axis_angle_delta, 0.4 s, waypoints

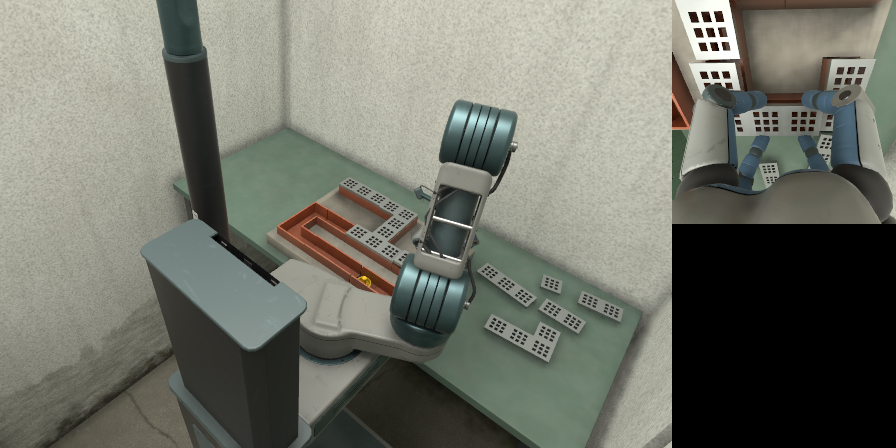R 436 -36 81, 0 1 -100, 70 -71 -1, 67, tips 0 -43 157, 44 0 157, 0 43 157, -44 0 157. Base. Camera -361 -329 857, 59 47 -66, 66 -75 6

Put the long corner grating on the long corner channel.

position: 0.2 0.1 -0.4; rotation: 0.56 0.72 0.41 0.1; gripper: 5.2; thumb: 0.0 0.7 -0.1; index: -1.2 -0.1 -0.3; middle: 0.0 -1.3 -0.3; ring: 1.2 -0.1 -0.3
base: 0.0 0.0 0.0
